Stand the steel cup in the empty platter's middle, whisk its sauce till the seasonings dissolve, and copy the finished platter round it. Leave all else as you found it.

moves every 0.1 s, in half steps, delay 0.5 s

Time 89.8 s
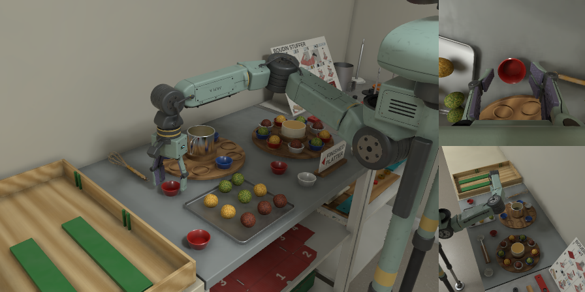C527 R469647485500600500412500547070e546579531

hold
R500494500
R501472504
R501446513
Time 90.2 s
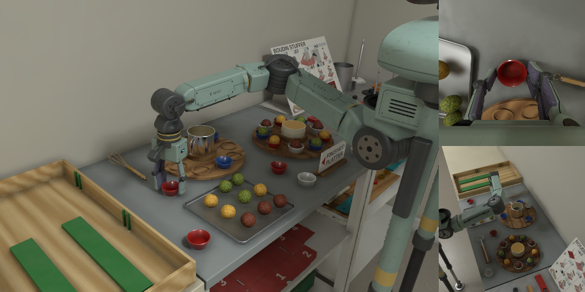C527 R469649485500600500411500547056e546580531

R503426538500504500500
R507416564500506500500
R510418591500508500500
R512424606500510500500
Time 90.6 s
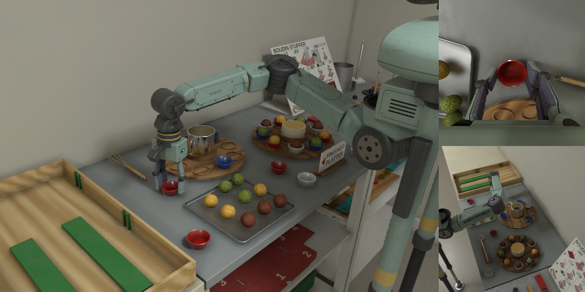C527 R469649485500600500412500547054e546580531

R512438616500512498500
R512452623500512498500
R513472629500512500500
R514488633500512500500
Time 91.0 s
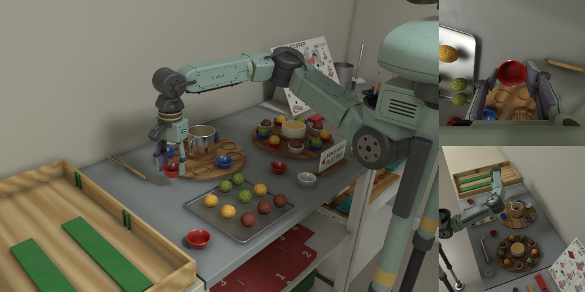C527 R469635493500600500413500549054e551574532

R514498633502512499500
R514502633502514500500
R513508629502512500500
R512522614502510500500
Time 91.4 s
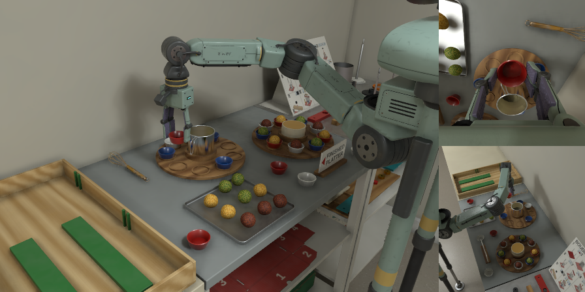C527 R472621517500600500417500555054e559570536

R508548584502508500500
R503570552502506500500
R502576525
R500566506
